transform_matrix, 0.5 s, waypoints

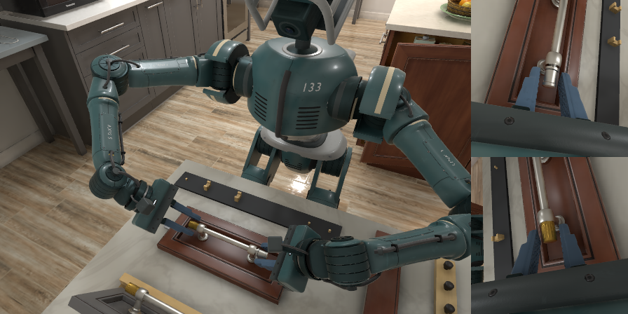R 450 -92 47, -31 70 -65, 91 2 -41, 27. L 446 91 48, -16 -71 -68, -96 -3 26, 26. Base. Camera 785 215 627, -67 -37 -65, -47 88 -2
right matrix: 0.274 0.911 -0.308 0.450 0.716 0.021 0.698 -0.092 0.643 -0.412 -0.646 0.047; gripper: 0.027
left matrix: 0.206 -0.965 -0.164 0.446 -0.703 -0.029 -0.711 0.091 0.681 0.262 -0.684 0.048; gripper: 0.026
base: 0.000 0.000 0.000

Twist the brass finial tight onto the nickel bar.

right matrix: -0.217 0.958 0.189 0.449 0.705 0.020 0.709 -0.093 0.675 0.287 -0.680 0.048; gripper: 0.009
left matrix: 0.601 -0.564 -0.567 0.447 -0.694 -0.016 -0.720 0.091 0.397 0.826 -0.401 0.049; gripper: 0.009
